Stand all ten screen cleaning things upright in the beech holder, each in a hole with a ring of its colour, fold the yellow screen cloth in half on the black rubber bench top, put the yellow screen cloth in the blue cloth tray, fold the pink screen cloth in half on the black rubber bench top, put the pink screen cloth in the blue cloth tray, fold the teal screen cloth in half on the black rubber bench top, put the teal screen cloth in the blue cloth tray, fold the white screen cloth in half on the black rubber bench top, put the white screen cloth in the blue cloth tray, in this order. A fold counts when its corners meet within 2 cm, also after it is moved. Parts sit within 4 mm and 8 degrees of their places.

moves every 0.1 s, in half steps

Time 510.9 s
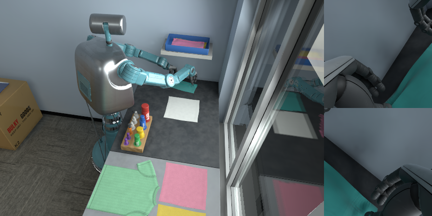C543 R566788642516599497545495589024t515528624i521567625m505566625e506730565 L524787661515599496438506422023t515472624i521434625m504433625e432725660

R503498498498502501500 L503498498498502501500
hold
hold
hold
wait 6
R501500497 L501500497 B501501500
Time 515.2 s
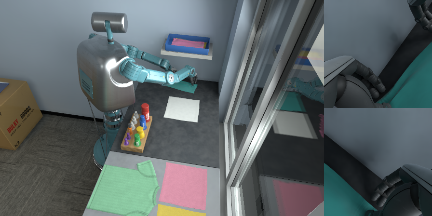C543 R568794647516599496546496589018t515530624i521564625m504563625e506731572 L525794662509599496446501416021t515471624i521435625m504435625e437727658

hold
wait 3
R500502500 L500502500
R500504500 L500504500
R501506502 L502506499498500501500
L502506499
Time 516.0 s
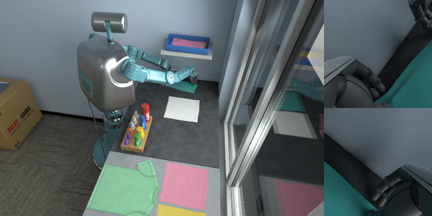C543 R568794647516599496546496589018t515530624i521564625m504563625e506730573 L525794662509599495446501416021t515471624i521435625m504435625e437727657

R502504499
R501506497 L500504500
R500506500 L500506500
R500506500
L500504500
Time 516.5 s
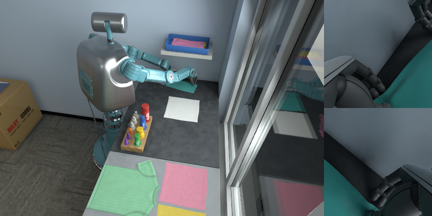C543 R568795647516599496546496589018t515530624i521564625m504563625e506730574 L525795662509599495446501416020t515471624i521435625m504435625e438727656

R500506500
Rt500500501
Lm500499500
Lt501501501
Rt500503500i500498500m500497500 Lt500498500i500503500m500503500
Rt500506500i500496500m500496500 Lt500496500i500505500m500505500
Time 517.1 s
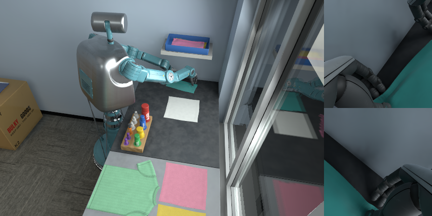C543 R568795647516599496546496589017t515531625i521563625m504562625e506729574 L525795662509599495446501416019t515470624i521436625m504436625e438727656

Rm500496500 L501504502502498499500t500495500i500505500
R502506499t501507499i500496500m500495500 Li500505500m500505500
Rt501502499i500496500m500495500 Lt501495500i500505500m500505500
Ri500496500m500495500 L502506503t501496500i500505500m500505500
R500504500i500496500m500495500 L502506503502500499500t501499500i500506500m500505500
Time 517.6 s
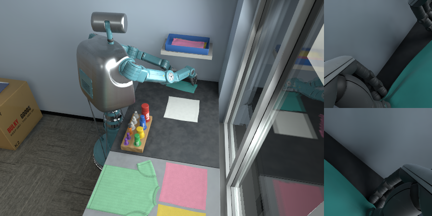C543 R568795647516599496546496589008t515534624i521557625m504556625e506729574 L526795662510599495446501416010t514468625i521443626m504443625e438727656

Ri500496500m500495500 Li500506500m500505500
R500506500i500496500m500495500 L499506503t501499499i500506500m500505500
Ri500495500m500495500 L499504503i500507499m500506500
Ri500495500m500495500 Li500506498m500506499
Rt501500500i500495499 Lt500496499i500503499m500502499
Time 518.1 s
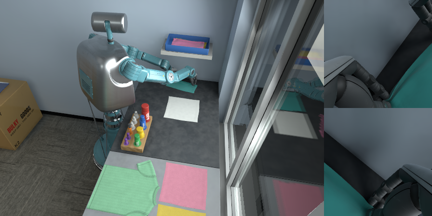C543 R568795647516599496546496589003t514533624i521552626m504550626e506730574 L526795663510599496446502416003t515468624i521451625m504449626e438727656

Rt501501500m500499499 L500506500t501485496i499507497m501504497
Rt502512497i499493497m500496497 L499506498t502475492i498512495m501507496
Rt503522492i498488494m501493495 Lt503471488i498516492m501509495
Rt504529489i498484492m501490495
Lt503473488i496517491m500507496
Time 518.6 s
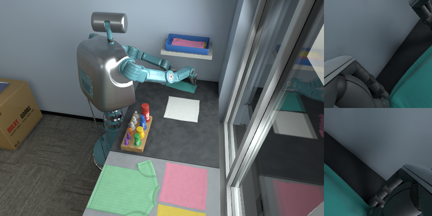C543 R568795647516599496546496589000t514536624i520548624m505547625e506730574 L526795663510599496446502416000t515463624i521452625m505453624e438728656

Rt504526489 Lt503474489
R501506497t504526489i499483492m499491495
hold
Rt504527489 Lt503474489i497519491m502507497
Ri498483492m500491495
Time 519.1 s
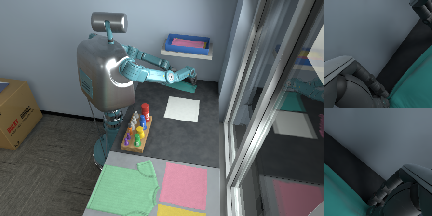C543 R568795647516599496546496589000t514536624i521548625m505547625e506730574 L526795663510599496446502416000t515463624i521452625m504453624e438728656

hold
Rt504527488 Lt504473488
Rt504528488m500491495 Lm500508496
hold
R501504497i497483492
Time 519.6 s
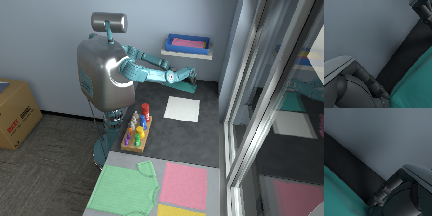C543 R568795647516599496546496589000t515536624i521548625m507547625e506730574 L526795663510599496446502416000t514463624i521452625m503454624e438728656

R500502496 L499502498
R500498496 L498496497502502499500
R498492494 L497492495
R497484492502500499500 L494486494503500498500
R497478492 L496480493
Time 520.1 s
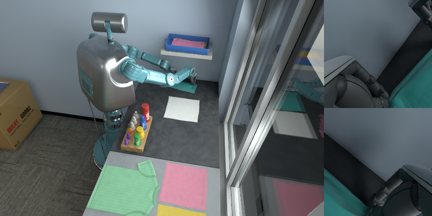C543 R568793646516599497546496589000t515536624i522547624m508547625e507732570 L526793662511599497446504416000t513461623i521453625m503454624e437728658

R495476489503500498500 L494478490502502496500t505474489
R494472487503500498500 L494474490504502495500
R493474478503500498500 L491474482504502495500i498517491
R491474475505500497500 L489474476504502495500m503509495
R489478471506500494500 L488478474503502493500
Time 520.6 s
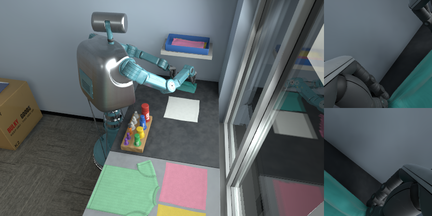C543 R566786641518598500546491589000t515536624i522547624m508547625e508738560 L524786657516599501444510417000t513461624i521454624m502453625e435728662

R487480473506500494500 L488480477505502492500
R489484476505500497500 L490484480
R494486480505500497500 L491488482502500496500
R495490484 L493490485502500496500
R494492487502500499500 L495492489502502496500
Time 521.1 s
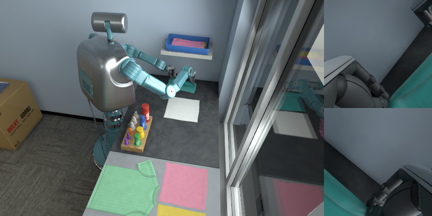C543 R564782636522598504545486588000t515536624i522547624m508547625e507743550 L522782652521598503445514418000t513461624i521454624m502453625e433728664

R497494492 L496494493
R500496496502500499500 L498498497
hold
hold
hold
R499500498 L499498498
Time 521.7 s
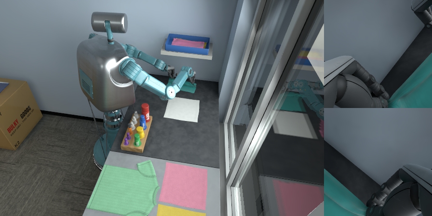C543 R563781634522597505545485588000t515536624i522547624m508547625e507744548 L521782651521598504444515418000t513461624i521454624m502453625e433729664

R498498497 L497496495502500499500
R496496490502500499500 L497494492
R494492487 L495494489502500499500e502494503
R494490483502500496500 L493490485501500497500
R491488478 L491486482502502496500
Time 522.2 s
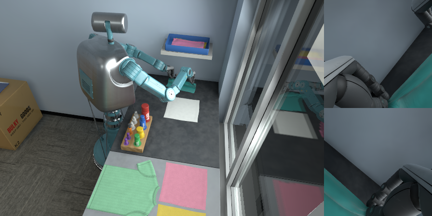C543 R562780632524597506545483588000t515536624i522547624m508547625e507745545 L521780649523597505444517419000t513461624i521454624m502453625e433728664

R487486473503500498500 L489484476502502496500
R488482470505500497500 L486482471502502496500
R486480464505500497500 L486480466503502493500
R484478460504500495500 L485478465503502493500
R482476460504500495500 L484476463504502495500
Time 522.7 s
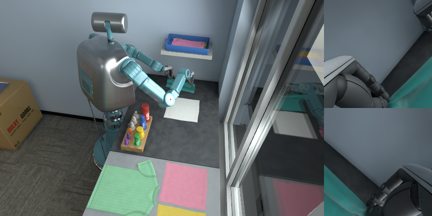C543 R559774622527596510544478587000t515536624i522547624m508547625e505747534 L517774640528596507444522420000t512461624i521454624m502452625e433729664

R484474460505500497500 L485474465502502496500
R484474460503502498500 L485474465502502496500
R484474460 L485474465502504499500e509490492
R483474459 L485474465502504499500t506474489e509488492
R484474460502500499500 L488474465502504499500e511490491
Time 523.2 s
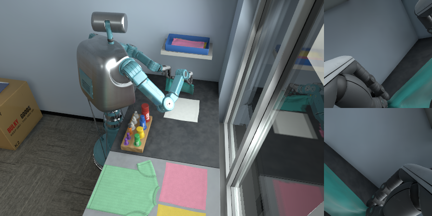C543 R554767612529595512545475586000t515536624i522547624m508547625e504746522 L514767631531595508442525422000t512460624i521454624m502452625e435727662

R486478459502502499500 L488476463500504500500
R489480457 L491478463500506500500
R492482453498502501500 L493482459500506500500
R492486453498502501500 L496486460501506502500
R493488452 L497488457499506503500
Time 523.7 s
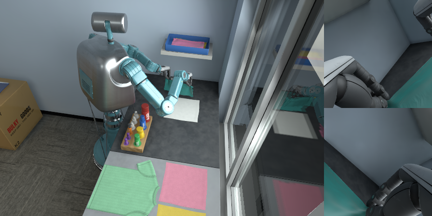C543 R552763601529595512546475585000t515536624i522547624m508547625e503743510 L512763621531595507439525425000t512460624i521454624m502452625e438726658

R494488454498502501500 L496488460498506501500
R495490458498502501500 L497488462500506500500
R495490463 L499490468500506500500
R497492466500502500500 L499492472
R498492471 L498494478498502501500
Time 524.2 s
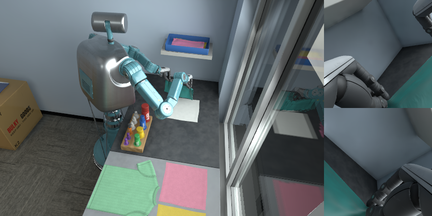C543 R551760590529595511548476584000t515536624i522547624m508547625e501739500 L512760612531595505435525428000t512460624i521454624m502452626e440726653

R498496478498502501500 L497494481498502501500
R497496483 L498494485500502500500
R500498488 L501496490500502500500
R500498493 L500498493
hold
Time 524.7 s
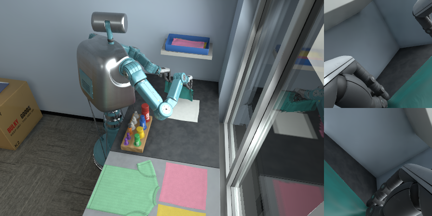C543 R551759586529595510548476584000t515536624i522547624m508547625e500736496 L512759608530595504434524429000t512460624i521454624m502452626e441726650

R499500498
hold
hold
hold
hold
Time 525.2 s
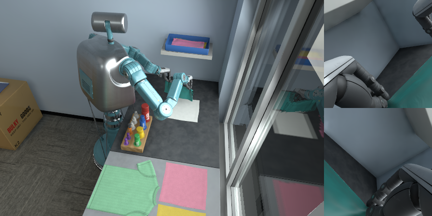C543 R551759586529595510549477584000t515536624i522547624m508547625e500736495 L512759608530595504434524429000t512460624i521454624m502452626e441726650

hold
hold
hold
hold
hold
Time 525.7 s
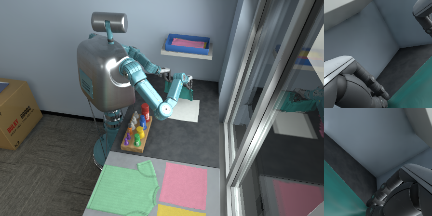C543 R551759586529595510549477584000t515536624i522547624m508547625e500736495 L512759608530595504434524429000t512460624i521454624m502452626e441726650

hold
hold
hold
hold
hold
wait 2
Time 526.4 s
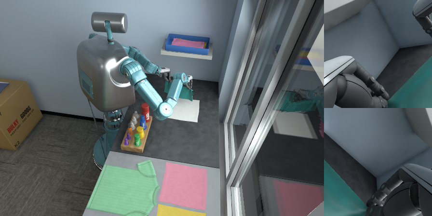C543 R551759586529595510549477584000t515536624i522547624m508547625e500736495 L512759608530595504434524429000t512460624i521454624m502452626e441726650

R502498499 L500498500e502490503
R502492499e502486496 L500492500e502484503
R500482500e502478496 L500484500e498480501
R500474500e499470498 L497474499e494472499
R500466500e497464499 L498466501e492462498
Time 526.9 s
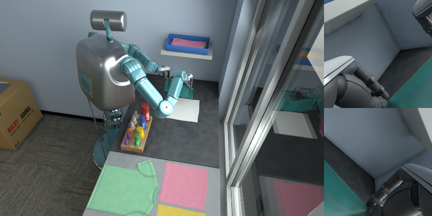C543 R551754586529595510549477584000t515536624i522547624m508547625e500732495 L512754608530595504434524429000t512460624i521454624m502452626e441721650

R500456500502500499500e497456499 L498458501e491454496
R500450500e499452498 L500450500e492450495
R500444500e502450499 L500442500e493448497
R500450500e501454502 L500450500e493450497
R502456499e498456501 L500456500502500499500e493452497
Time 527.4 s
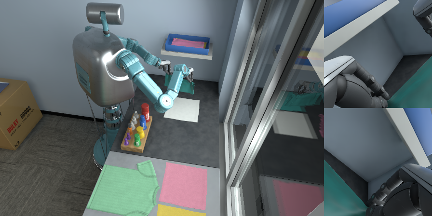C543 R551741586529595511549476584000t515536624i522547624m508547625e500720495 L512741608530595504434524429000t512460624i521454624m502452626e439708649

R500458500e497458502 L500460500e493454497
R500458500e498458501 L499458498e493454497
R500460500e498460501 L498460501e492456498
R500462500e496460500 L498462501e492458498
R500458500e497458502 L500458500e493456497
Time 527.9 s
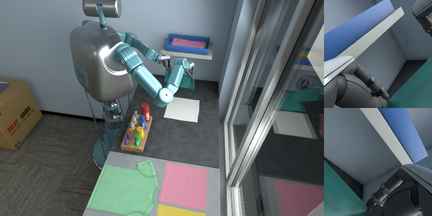C543 R550730586529595511549476584000t515536624i522547624m508547625e500709495 L512730608531595505434525429000t512460624i521454624m502452626e438696648

R500458500e498458501 L500458500e493454497
R500458500e498456501 L500456500e494454499
R502460499e498458501 L500458500e494456499
R502460499e498460501 L500460500e494458499
R500462500e498460501 L500462500e494458499
